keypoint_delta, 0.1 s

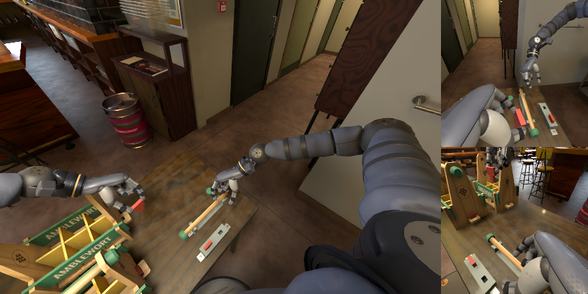R 9 579 290, -11 83 -54, -95 7 30, 29, tips 15 16 124, 15 77 125, 6 43 75, -10 40 66, -22 39 60. L -253 466 222, 53 78 -33, -58 6 -81, 14, tips 17 -27 124, 16 -68 125, 6 -45 63, -10 -43 56, -22 -42 51. Base. Camera 722, 0 72 70, 100 0 0

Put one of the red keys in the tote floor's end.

R479509480528497500515497485t500500500i500500500m500500500r500500500l501500500 L448479493511501518493502495t503467487i505534485m500500500r500500500l500500500 B500500500
